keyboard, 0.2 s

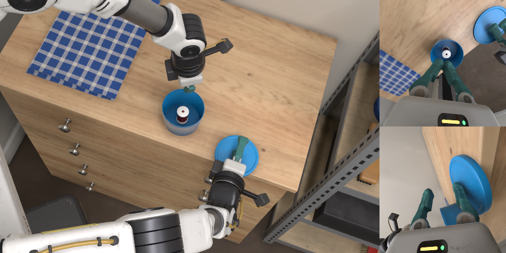R 187 1033 397, 32 30 90, -10 95 -28, 38. L 64 936 507, 9 100 2, 20 0 -98, 0. Camera 1078, 6 91 40, 100 -7 0

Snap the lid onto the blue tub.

R> a1 r8 s4 z2
